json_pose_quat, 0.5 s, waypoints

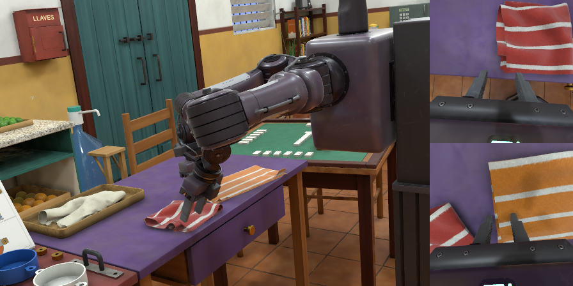R 528 78 817, -2 -7 -100, -18 -98 7, 32. L 392 292 861, 47 1 -88, 1 -100 0, 49. Base. Camera -427 1213 1341, 60 -77 -24, -80 -59 -11
{"right": {"position": [0.528, 0.078, 0.817], "rotation": [0.033, 0.995, -0.091, -0.005], "gripper": 0.032}, "left": {"position": [0.392, 0.292, 0.861], "rotation": [0.003, -0.970, -0.006, -0.245], "gripper": 0.049}, "base": [0.000, 0.000, 0.000]}

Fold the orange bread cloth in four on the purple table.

{"right": {"position": [0.528, 0.078, 0.815], "rotation": [0.033, 0.995, -0.091, -0.006]}, "left": {"position": [0.391, 0.292, 0.861]}}
